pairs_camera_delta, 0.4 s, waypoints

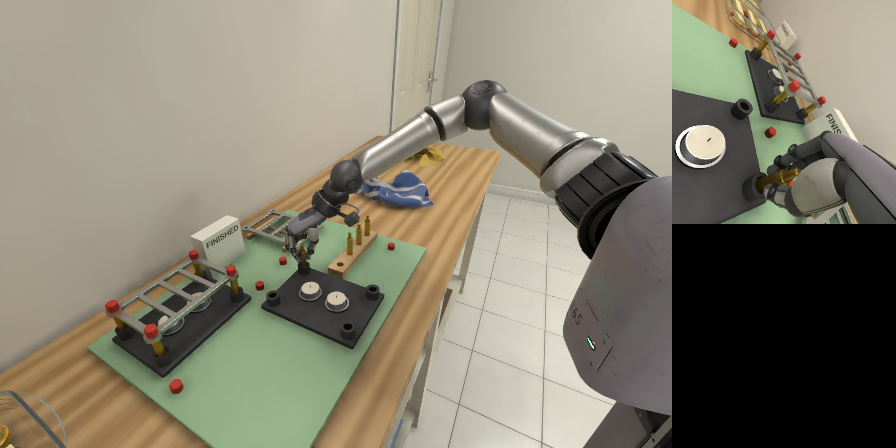R -73 70 721, -1 87 48, -99 6 -12, 5, tips 12 30 104, 21 48 106, 5 46 105, -9 36 47. Base. Camera 497, -2 -86 -51

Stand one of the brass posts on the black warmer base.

position x=+0 y=-2 z=-1 rotation rx=+0.0 ry=+0.0 rz=-0.1 grip=+2 thumb thumb_x=+0 thumb_y=-1 thumb_z=+0 index index_x=+0 index_y=+1 index_z=+0 middle middle_x=+0 middle_y=+1 middle_z=+0 ring ring_x=+0 ring_y=+0 ring_z=+0 | base forward=+0 left=+0 turn_left=+0.0
